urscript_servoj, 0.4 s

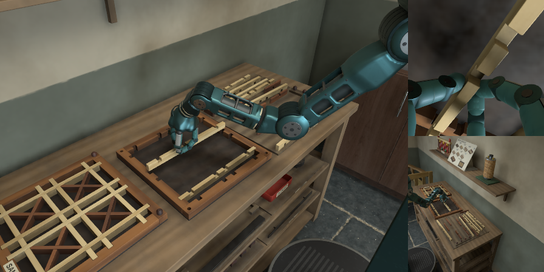R joints -33 33 76 -17 -71 -143, 556 286 59, 3 14 -99, -100 2 -2, 7, tips 0 -22 151, 6 3 149, -5 3 149. Torso joints 664. Base. Camera -88 831 745, 56 -57 -60, -72 -70 0
servoj([-0.5702, 0.5772, 1.3330, -0.3027, -1.2397, -2.4999])
rq_move(244)
set_thumb([0.000, -0.022, 0.151])
set_index([0.006, 0.003, 0.149])
set_middle([-0.005, 0.003, 0.149])
set_torso([0.664])
set_base([0.000, 0.000, 0.0000])

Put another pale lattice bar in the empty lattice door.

servoj([-0.5706, 0.5807, 1.3412, -0.3024, -1.2515, -2.5037])
set_thumb([0.000, 0.001, 0.140])
set_index([-0.015, -0.008, 0.133])
set_middle([0.015, -0.009, 0.133])
set_torso([0.656])
set_base([0.000, 0.000, -0.0004])
